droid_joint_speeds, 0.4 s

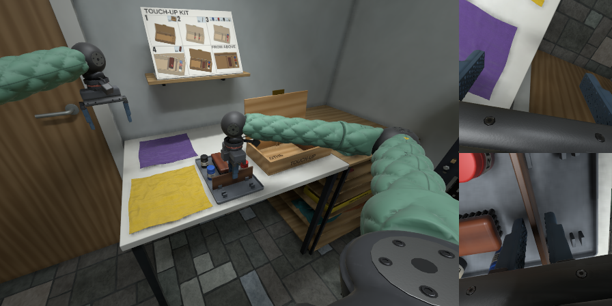R joints 67 74 -67 126 86 -95 -29, 595 -397 58, 0 0 -100, -98 19 0, 22. L joints 101 14 -88 70 98 -97 57, 904 -66 247, 0 0 -100, 0 100 0, 110. Torso joints 540. Base. Head -35 32. Camera 136 -56 520, 69 -48 -54, -57 -82 0

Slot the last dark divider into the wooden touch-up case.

[-0.03, 0.00, -0.01, 0.00, -0.03, 0.03, 0.00, 0.80, 0.00, 0.00, 0.00, 0.00, 0.00, 0.00, 0.00, 0.00, 0.000, 0.000, 0.000, 0.000, 0.00, 0.00]
